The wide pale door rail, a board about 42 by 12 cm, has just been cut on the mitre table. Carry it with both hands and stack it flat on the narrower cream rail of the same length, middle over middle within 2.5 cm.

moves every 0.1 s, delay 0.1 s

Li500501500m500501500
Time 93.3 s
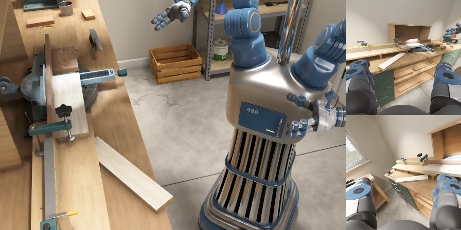C540 R492654584462507408418543537115t500428616i515570617m485570617e564593634 L588670457402507520520490598115t500572616i515429617m485429617e650596477

R497495492t500505500i500494500m500494500 L494502503502499500500t500495500i500506500m500506500
R492488480t500511500i500488500m500488500 L485506508504498500500t500488500i500512500m500512500
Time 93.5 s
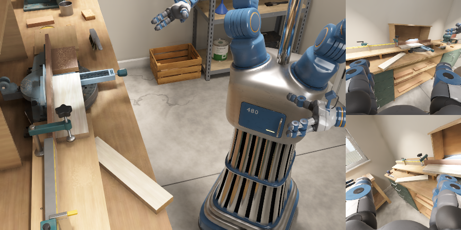C540 R492654583462507408418543537115t500428616i515570617m485570617e564593634 L588670457402507520519490598115t500572616i515430617m485430617e650596477

R487483468t500511500 L476511512506498501500t500488500i500512500m500512500
R483480460t500510499i500490499m500490499 L469514515509497501500t500489499i500511499m500511499
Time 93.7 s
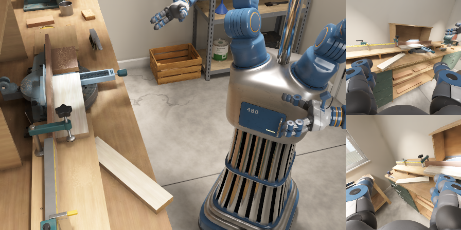C540 R490651578462507408418543537105t500435617i515563618m485563618e564591633 L583672460402506519518486597106t500565617i515437618m485437618e649597477

R481480457t500510499i500490499m500490499 L464515518511496500500t500490499i500511499m500511499
R479483456t500511500i500489500m500489500 L460516521511495501500t500489500i500511500m500511500
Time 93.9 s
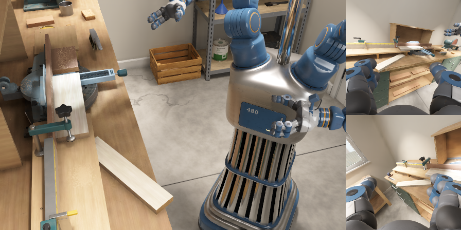C540 R486646568462507408418543537094t500440616i515557618m485557618e562589630 L576676463401504517516479597093t500559616i515443618m485443618e646600474

R478487457t500511500i500488500m500488500 L458518522512495501500t500488500i500512500m500512500
R476492459t500501500i500499500m500499500 L457518522513495501500t500488500i500512500m500512500
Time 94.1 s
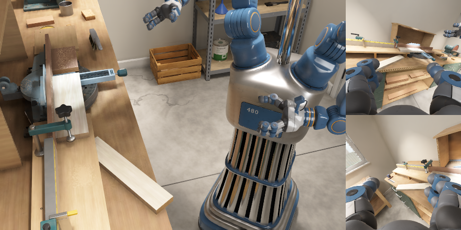C540 R481643559462507408418543537083t500446616i515552617m485552617e558588628 L567679467401501513512471595081t500553616i515449617m485449617e641603471

R475498463499501500500t500507500i500494500m500494500 L457518522513494501500t500497500i500503500m500503500e465524489
R475504468497503498500t500502500i500498500m500498500e460495480 L457518522514494500500t500490499i500509499m500509499
